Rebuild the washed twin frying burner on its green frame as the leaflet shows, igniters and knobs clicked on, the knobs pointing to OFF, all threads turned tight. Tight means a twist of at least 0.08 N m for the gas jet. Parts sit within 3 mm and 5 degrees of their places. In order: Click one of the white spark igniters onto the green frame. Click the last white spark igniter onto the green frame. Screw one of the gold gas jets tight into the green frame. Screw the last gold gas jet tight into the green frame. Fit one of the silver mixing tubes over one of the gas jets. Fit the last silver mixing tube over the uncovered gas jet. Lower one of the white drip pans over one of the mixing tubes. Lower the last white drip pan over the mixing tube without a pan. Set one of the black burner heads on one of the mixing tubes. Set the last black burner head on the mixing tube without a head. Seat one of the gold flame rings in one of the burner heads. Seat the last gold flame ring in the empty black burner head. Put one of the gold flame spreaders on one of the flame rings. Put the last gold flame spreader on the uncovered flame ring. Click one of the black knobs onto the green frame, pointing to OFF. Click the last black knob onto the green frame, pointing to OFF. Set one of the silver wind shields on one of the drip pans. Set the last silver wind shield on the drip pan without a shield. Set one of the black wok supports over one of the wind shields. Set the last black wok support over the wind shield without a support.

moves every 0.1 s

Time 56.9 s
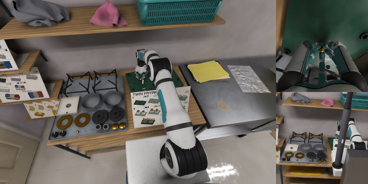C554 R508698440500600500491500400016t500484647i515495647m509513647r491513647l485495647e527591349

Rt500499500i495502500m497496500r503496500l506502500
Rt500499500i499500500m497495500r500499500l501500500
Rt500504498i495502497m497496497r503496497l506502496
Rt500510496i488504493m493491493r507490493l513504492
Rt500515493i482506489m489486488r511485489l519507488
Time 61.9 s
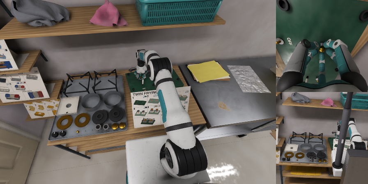C554 R508698440500600501545499590025t500479647i520494647m512517647r488517647l480494646e527591349

R501499499500449500500
R501499499500450500500
R502499498500450500500
R502499498500449499500
R501498499500449499500
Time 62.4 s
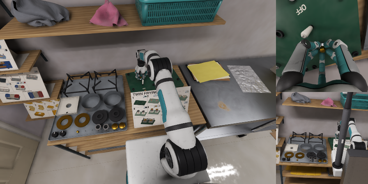C554 R508698440500600500450500587025t500479647i520494647m512517647r488517647l480494646e527591349

R500498499500449500500
R501499499500450500500t500501500
R502499499500450500500t500505500i496501500m497497500r502497500l504501500
R501499499500449500500t500506500i495502500m497496500r503496500l505501500
R501499499500460500500t500506500i495502500m497495500r503496500
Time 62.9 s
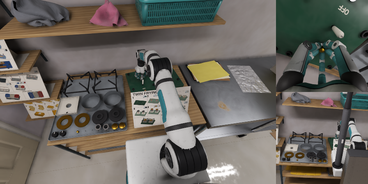C554 R508698440500600500400500510018t500484647i517495647m510514647r490514647l483495647e527591349

Rt500506500i494502500m497495500r503495500l505501500
Rt500501500i494502500m497495500r503495500l505502500
Rt500500499i494502500m499499499r500499499l501500500
Rt500507497i494502497m495494496r504494496l506502497
Rt500516491i482506487m488484487r512484487l518506488
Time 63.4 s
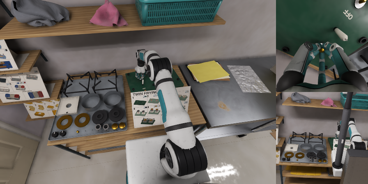C554 R508698440500600500400500502014t500486647i512496648m508512647r491513647l485495647e527591349

Rt500523486i473509478m482476479r518475479l528510479
Rt500525483i470509475m481473475r520473475l531510475
R501498499500503500500t500524484m481474476
R501497499500520500500i472508477m481476477
R501497500501540500500m480477477
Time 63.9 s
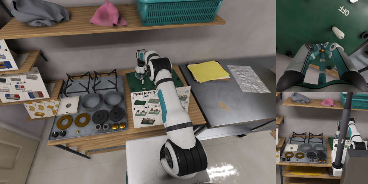C554 R508698440500600500403500524010t500488646i510496646m510509646r494513646l486498646e527591349

R501497500501550500500t500521486i475508480m480480480r515474478l529506479
R501497499500551501500t500523484i473510477m477478477r515471476l532505476
R501497500500544501500i473511477m477479477l532504476
R502497500500535500500l532504476
R502497499500531500500m477480477r514471476l532504476
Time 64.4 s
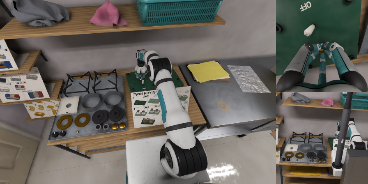C554 R508699440500600500452500588010t500488646i510496646m509509646r494513646l486497646e527591349

R502497499500530500500
R502497499500530500500
R503497499501530500500
R503497499501530500500i473511477m476480477r514470476l532504476
R503497499500530500500
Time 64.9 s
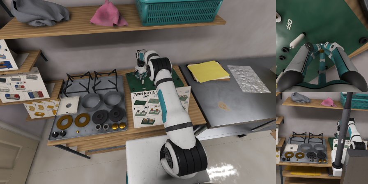C554 R508699440500600501508499600010t500488647i510496646m509509646r493512646l486497646e527591349

R503497499500530500500
R503497498500530500500l533503476
R503497498500530500500
R503497498500530500500i474512478m477480478r514470476l533503475
R503497498500530500500
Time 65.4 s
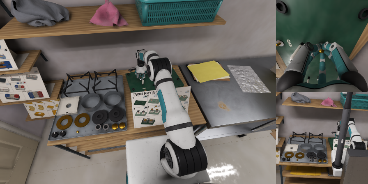C554 R508699440500600501561499579010t500488647i510495646m507510646r494513646l486496646e527591349

R503497498500529500500
R503497497500522500500i475515478r511468476l534503474
R503497498500515500500
R503497498500512500500i476518478r507467476l534500474
R502497498500511500500i476520478m474482478r506466476l534498475
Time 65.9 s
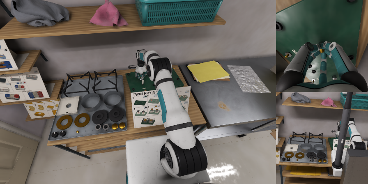C554 R508699440500600500584500554010t500488647i509492646m511508646r498514646l487498646e527591349

R502497498500510500500i477521478m473483478r504466476l534497474
R502497498500510500500
R502497499500511500500t501523484i478523478m472484478r504465476l534497474
R503497498500511500500t501522485i480522480m473482477r505464475l523518480
R504497496500510500500t501522485i481521481m475483478r507463474
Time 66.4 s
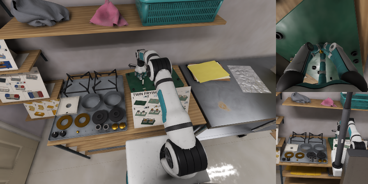C554 R508698440500600501593500537010t500489646i508496644m508507645r493515647l493490644e527591348

R504498495499510500500t501522485i483517483m476484479r508463473
R505498495499511500500t501521485i483517483r507462472l523515479
R505498495499512500500t501521485i483518484r506461472l523515480
R505498495499518500500t501521485i484518484m475485479
R505498495500525500500
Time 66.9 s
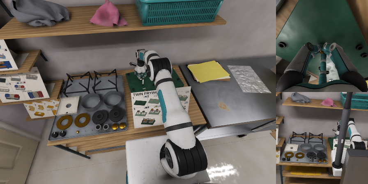C554 R508698440500600501599500511009t500490645i507496644m509506645r496516647l492491644e527591348

R502498498500492500500t501520486i485520485m473487480r505460472l525513479
hold
Rt501518487i487520486r506459471l526512478
hold
Rt501518487i489519487m474487480
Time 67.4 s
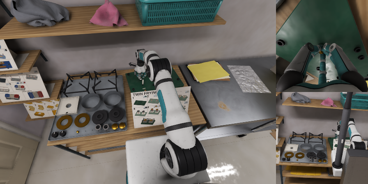C554 R507698441499600501597500523008t500491645i506497644m507507645r493516648l491491644e527592349

R503498496500506500500t500519486i491518489m476486480r509460470l524516479
R503499496500517500500m477487481
R502499496499520500500i475505480m489482485r510462472
R502499495499512500500i475505479r510461471
hold
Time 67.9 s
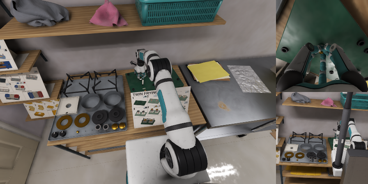C554 R507698441499600501600501501008t500492644i507499644m507507645r493517648l489491645e527592349

Rt500518487m482478477r513464472
hold
Rt500511494i485504490m489487489r510479487l516509490
R502498496t500501499i498500499m499499499r499497499l502501499
Rt500499500i501500500m500501500r497500500l499500500
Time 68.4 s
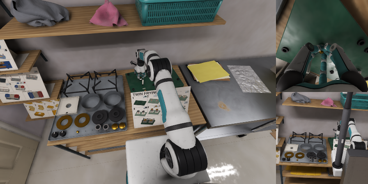C554 R507698441499600501600501501011t500490645i509498645m509509646r496518648l488491646e527591349

hold
Rt500500499i500500499m499499499r497499500
Rt500500499r498500500l500500499
R501500497t500497499i503500499m501501498r496503500l496499499
Rt500492500i507498500m502504499r495502499l492500500
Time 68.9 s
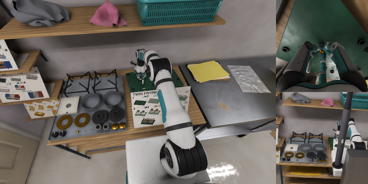C554 R507698441499600501600501501017t500488645i512497644m511511646r491520648l486490645e526591349

Rt500490501i507497501m502505500r495500499l493502501
Rt500493502i506497502m501505501r498498499
R501495499i504498502r499497500l499502502
R501486498t500500501r500498499l500502501
R499478496500498500500t500499501i502499501m501501500l499501501
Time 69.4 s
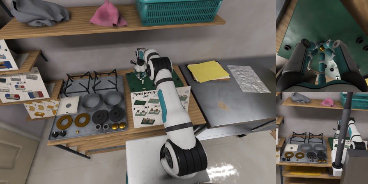C554 R507694440499600501600501501026t500479646i519494646m512517647r488517647l480493647e526590349

R494475491500495500500t500499500i502499500m501501500
R486479485500492500500
R478487477499487499500
R472494472499483499500
R470497470500482500500
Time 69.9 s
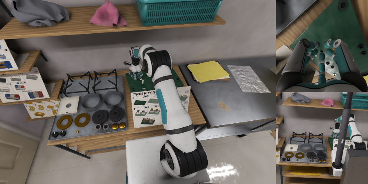C554 R496687430500600500597500525027t500478646i520493646m513517647r488517646l480493647e522577343

R471497469500482500500
R471497469499482500500
R471498470499482501500
R471498470500482501500
R471497470500482500500
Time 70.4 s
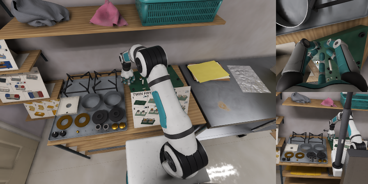C554 R479686413500600500582500557027t500478646i520493646m513517647r488517646l480493647e514568335

R471497469499482500500
R471498469499482500500
R471498470500482500500
R471499470500482501500
R471501470500482501500
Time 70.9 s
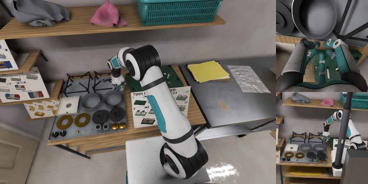C554 R462686397500600500558500582027t500478646i520493646m513517647r488517646l480493647e507563327

R472503469500483500500
R471505469500483500500
R471506470499482500500
R471506470499482500500
R471506470500482501500
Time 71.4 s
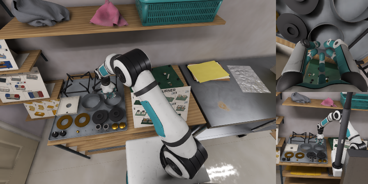C554 R445689380501600500526500596027t500478646i520493646m513517647r488517646l480493647e498562321

R472506469500482501500
R472506469500482500500
R471506470500482500500
R471505470500482501500
R471505470500482501500
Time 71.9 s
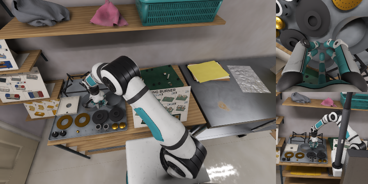C554 R428693364500600500491500600027t500478646i520493646m513517647r488517646l480493647e489564314

R471506470500482500500
R471506469499483500500
R471506469499483501500
R471506470500482501500
R471506470500482500500
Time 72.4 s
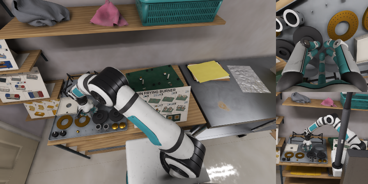C554 R411697347500600500458500591027t500478646i520493646m513517647r488517646l480493647e480569307

R471505470500482500500
R471506470500482501500
R472506470500482501500
R473506470500483500500
R474506472500484500500
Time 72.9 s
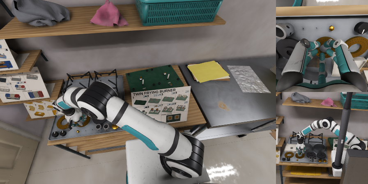C554 R395701331501600500430500571027t500478646i520493646m513517647r488517646l480493647e471577299

R478505477500486501500
R484503483500490501500
R491501489500494500500
R496499494500497500500
hold
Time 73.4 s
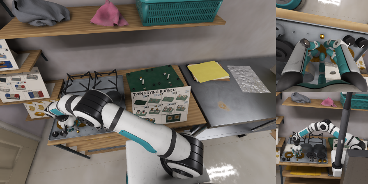C554 R388703325501600500421500561027t500478646i520493646m513517647r488517646l480493647e467582295

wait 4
R502500500
hold
hold
hold
R503506493500502501500
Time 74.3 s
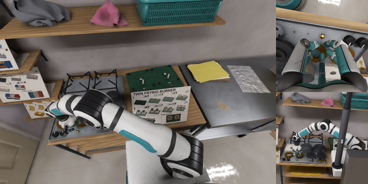C554 R388703325500600500421500561027t500478646i520493646m513517647r488517646l480493647e467582295

R504515487500503501500
R505519487500503500500
R504519490500503500500
R502515494
R502512497t500501500i499500500m499498500r500499500l502501500
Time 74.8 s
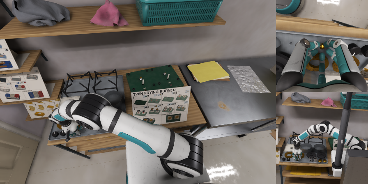C554 R390713320500600500424500565027t500478646i520493646m513517647r488517646l480493647e465586294

R501507499t500505500i496501500m497496500r502496500l505502500
R501505500m497496500
Rt500505500i496502500m497496500r503496500l506502500
Rt500505500i496502500m497495500r503496500l506502500
Rt500505500i496502500m497495500r503496500l506502500
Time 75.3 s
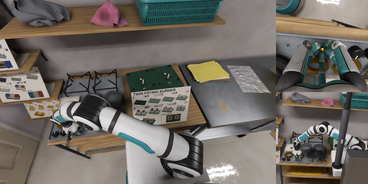C554 R389716320500600500424500565016t500484647i516495647m510513647r490513647l485495647e464588294

Rt500501500i495501500m499499499r503496500l504501499
Rt500502499i498500499m497497498r501498499l504501498
Rt500506496i493502495m494492494r505494495l509503494
Rt500510494i488504492m491487492r508490492l514505491
R501494499t500512494i485505491m489485490r509487491l517506490
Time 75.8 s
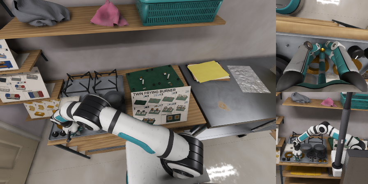C554 R389716320500600500424500565013t500486646i514495646m509512647r492511646l488496647e464588294

R501488499t500511494
R501483499l515505491
R501479499
R501474499
R502472499
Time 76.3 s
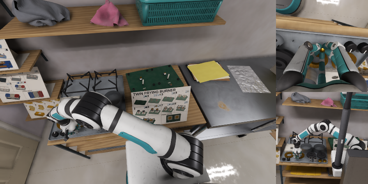C554 R389707320500600500424500565012t500486646i514495646m509512647r492511646l488496647e467581293

R501473500
R501478500
R501487499
hold
hold
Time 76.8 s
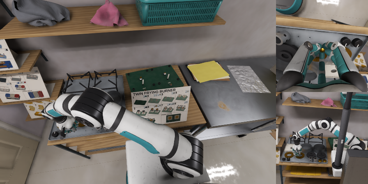C554 R389698320500600500424500565012t500486646i514495646m509512647r492511646l488496647e469576292

hold
B500499500
B500492500
B500479500
B500465500
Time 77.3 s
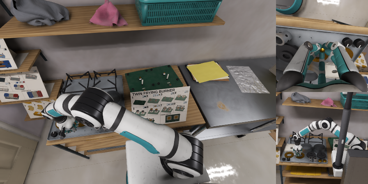C554 R391698320500600500424500565012t500486646i514495646m509512647r492511646l488496647e471575293

B500453500
B500445500
B500443500
Ri487506492 B500445500
B500451500
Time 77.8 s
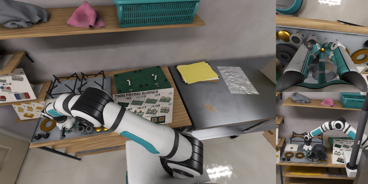C554 R389697320500600500424500565012t500486646i514496646m509512647r492511646l488496647e468576292

B500460500
B500473500
Rm490485489r509488491 B500487500
hold
hold
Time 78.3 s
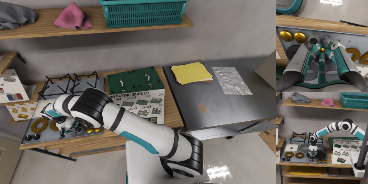C554 R388698320500600500424500565012t500486646i514496646m508512647r492511646l488496647e467577292

hold
hold
R504497500
Ri486505492m491485490r509489492l514507491
hold
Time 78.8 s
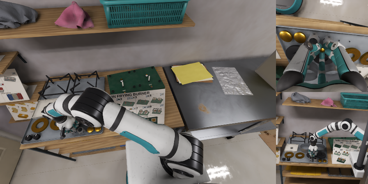C554 R389698320500600500424500565012t500486646i514496646m508512647r492511646l488496647e469576292

hold
hold
R504495511500497500500
R506492524500493500500
R508491536500490500500l515505491
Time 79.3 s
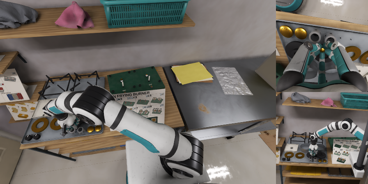C554 R390696325500600500421500561012t500486646i514495646m509511647r492511646l488497647e470576295

R511491544500488500500
R513491549500486500500
R515492551500485500500
R517493551501485500500
R519492550501485500500
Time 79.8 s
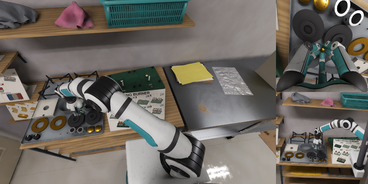C554 R398692352500600500407500537012t500486646i514495646m509511647r492511646l488497647e474579307

R520492549500484500500
R522492549500484500500
R524492548501484500500i486507492m489485490r508488492l515505491
R526491547501483500500
R528492545500483500500
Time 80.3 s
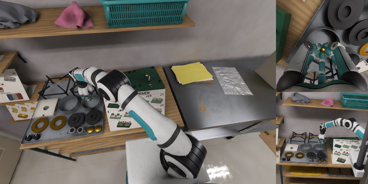C554 R410688380500600500400500507012t500486646i514496646m509511647r492511646l488496647e481583320

R529492545500483500500
R532493543501483500500
R534493542501483500500
R535493541501483500500
R537495539500483500500
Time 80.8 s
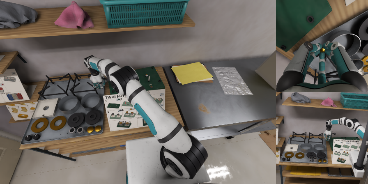C554 R427685404500600500404500474012t500486646i514496646m509512647r492511646l488496647e489588330

R540496537500482500500
R541496536501482500500
R543496533501483500500
R544496531500483500500
R546496529500483500500t501510494i486506490m490484488l514505491
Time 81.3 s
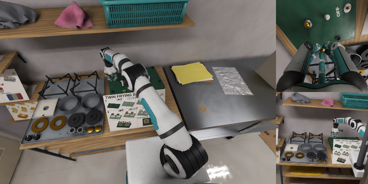C554 R450684424500600500418500443012t500486646i514496646m509512647r492511646l488496647e500593340

R547498528501483500500
R549500526501483500500
R550503523500483500500
R550504521500483500500
R550503520501484500500
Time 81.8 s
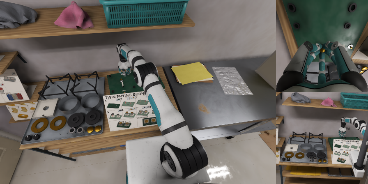C554 R476685438500600499441499419012t500486646i514496646m508511647r492511646l488496647e512596346

R552503518501484500500
R553503516500484500500
R553503514500485499500
R553504512500485499500
R551504510500486500500
